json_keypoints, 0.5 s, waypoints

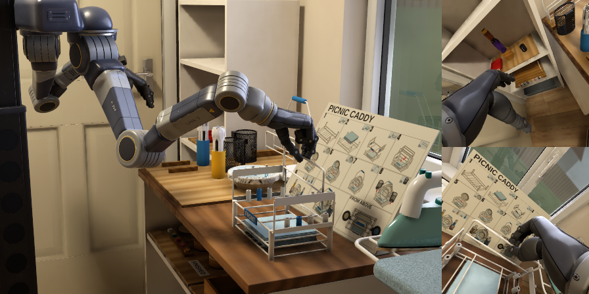R 377 -690 194, 33 -8 -94, 91 -22 34, 0, tips 15 39 125, 24 55 125, 7 54 126, -10 43 56, -22 42 51. L 405 220 177, 0 0 -100, -100 0 0, 96, tips 15 12 123, 21 -106 124, 4 -106 125, -13 -107 122, -28 -104 102. Base. Camera -526 -1711 530, 54 81 -23, 83 -55 0
{"right": {"points": [337.2, -679.6, 306.9, 368.1, -687.4, 190.7, 386.5, -691.9, 197.7], "thumb": [15.2, 39.4, 124.8], "index": [23.7, 55.2, 125.2], "middle": [6.9, 54.2, 125.5], "ring": [-10.1, 43.2, 55.8], "little": [-21.8, 41.7, 51.3]}, "left": {"points": [405.5, 220.2, 296.6, 347.2, 220.2, 176.8, 463.2, 220.2, 176.5], "thumb": [15.0, 12.0, 123.1], "index": [21.1, -105.7, 124.2], "middle": [4.0, -106.2, 125.3], "ring": [-12.6, -106.9, 121.5], "little": [-28.2, -104.4, 102.2]}, "base": [0.0, 0.0, 0.000]}

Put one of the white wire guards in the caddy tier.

{"right": {"points": [337.1, -679.2, 304.9, 368.0, -687.3, 188.8, 386.3, -691.8, 195.7], "thumb": [16.0, 51.9, 120.6], "index": [22.6, 50.1, 123.4], "middle": [6.0, 47.0, 122.0], "ring": [-10.2, 43.5, 55.5], "little": [-21.1, 40.8, 52.1]}, "left": {"points": [405.0, 220.2, 296.7, 346.9, 220.1, 176.7, 462.9, 220.2, 176.6]}, "base": [-0.3, 0.1, 0.000]}
